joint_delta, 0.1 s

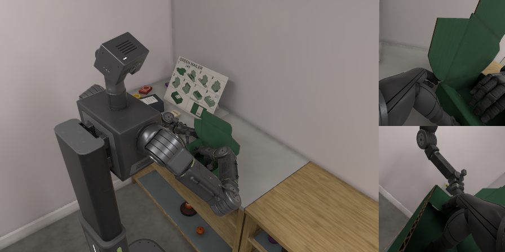R joints 27 34 -51 92 96 -49 -68, 437 -31 32, 3 39 -92, 7 92 39, 81, tips 12 -7 103, 17 88 105, 4 88 105, -11 90 102, -23 87 86. L joints 19 25 -29 80 91 -49 0, 503 59 45, -28 -82 -50, -95 30 4, 81, tips 12 11 103, 18 -89 104, 4 -90 105, -11 -90 102, -24 -88 85. Torso joints 833. Base. Camera -383 -779 1053, 57 57 -59, 71 -70 0

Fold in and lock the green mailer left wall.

R533500457520409497600500t500501500i500500500m500498501l500501500 L499499500501499502501500t501498500i500500500m500500500r500500500l500500500 B500500500
